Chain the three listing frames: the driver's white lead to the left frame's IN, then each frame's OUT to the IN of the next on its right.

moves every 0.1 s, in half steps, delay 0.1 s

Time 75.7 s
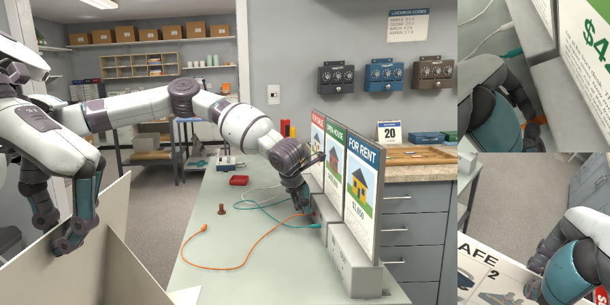C514 R445546343488599502598512482000t521544652i530560653m505562654e344545289 L558620496527593475501474403000t525456633i528431635m509444579e458523547

R501498504 Lt501500500i501500500
Rt503529488m502489494 L496498501t500501500
L496496501500498500500i500499500
L496496501t499501500i500499500
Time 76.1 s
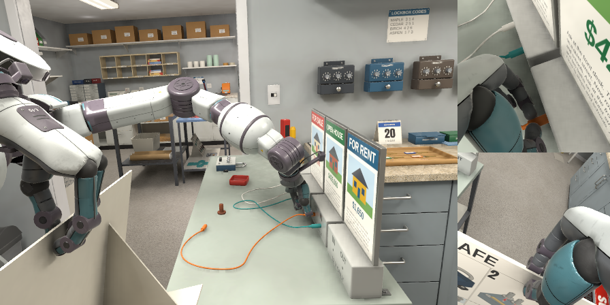C514 R445546344488599502598512482000t521544652i530560653m505562654e344544289 L557619496527593475501474403000t526457634i528430636m509444579e457523548

L494492500500498498500
L491486502500494498500t500505499i500495499m500500501
L485476502502490500500t499508500i498490499m500501506
L464462503504482501500m500502509
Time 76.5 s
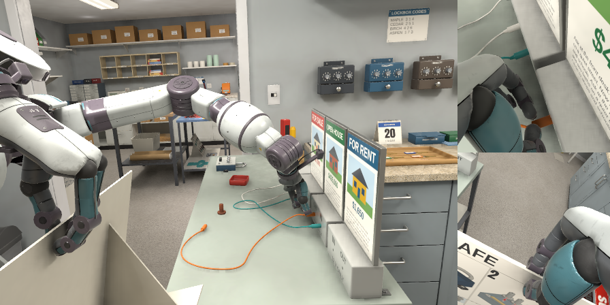C514 R445546343488599502598512482000t521544652i530560653m506562654e344544289 L556617497529593477504474403004t525460633i528427635m509444579e457522548

L442450500506472501500t499503500m500502509
L422448497508464502500m500500507
L409458491508462502500m500499505e489458501
L404468488510462502500e490462498
